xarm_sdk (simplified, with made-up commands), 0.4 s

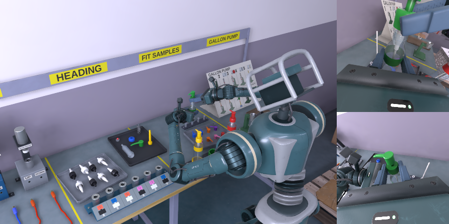R 574 -1 265, 80 46 -39, 49 -87 -1, 30. L 578 -7 183, 33 -91 -24, -94 -34 0, 42. Base. Camera -538 955 1052, 70 -50 -51, -58 -82 0
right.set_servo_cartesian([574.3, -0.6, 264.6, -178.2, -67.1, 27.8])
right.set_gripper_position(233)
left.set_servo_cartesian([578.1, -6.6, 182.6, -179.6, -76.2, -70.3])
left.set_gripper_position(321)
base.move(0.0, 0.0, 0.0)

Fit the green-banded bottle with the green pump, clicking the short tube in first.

right.set_servo_cartesian([574.6, -0.6, 246.7, -178.6, -67.2, 28.1])
right.set_gripper_position(4)
left.set_servo_cartesian([578.1, -6.5, 182.5, -179.6, -76.2, -70.3])
left.set_gripper_position(254)
base.move(0.0, 0.1, 0.0)
